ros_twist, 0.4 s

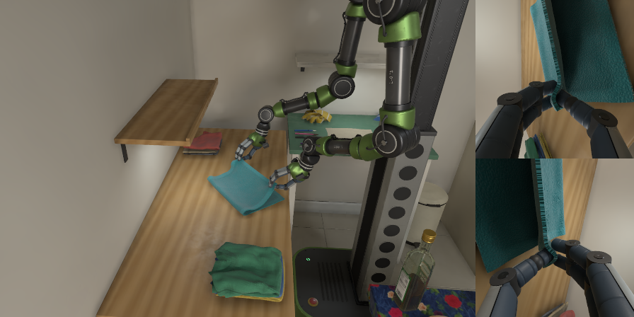R 520 -132 82, 64 56 -53, 40 35 85, 0, tips 0 -10 146, 12 4 147, -12 3 147. L 368 72 82, 85 7 -53, -52 -4 -85, 0, tips 0 7 145, 12 -4 147, -12 -6 147. Base. Camera 398 1243 891, 8 -86 -51, -100 -9 -1

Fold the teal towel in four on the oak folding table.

right_twist: {linear: {x: -0.031, y: -0.024, z: -0.057}, angular: {x: -0.06, y: 0.06, z: 0.00}}
right_gripper: {position: 0.000}
right_thumb: {thumb_x: 0.000, thumb_y: 0.000, thumb_z: 0.000}
right_index: {index_x: 0.000, index_y: 0.000, index_z: 0.000}
right_middle: {middle_x: 0.000, middle_y: 0.000, middle_z: 0.000}
left_twist: {linear: {x: -0.031, y: -0.022, z: -0.057}, angular: {x: -0.02, y: 0.08, z: 0.00}}
left_gripper: {position: 0.000}
left_thumb: {thumb_x: 0.000, thumb_y: 0.000, thumb_z: 0.000}
left_index: {index_x: 0.000, index_y: 0.000, index_z: 0.000}
left_middle: {middle_x: 0.000, middle_y: 0.000, middle_z: 0.000}
cmd_vel: {linear: {x: 0.000, y: 0.000}, angular: {z: 0.000}}
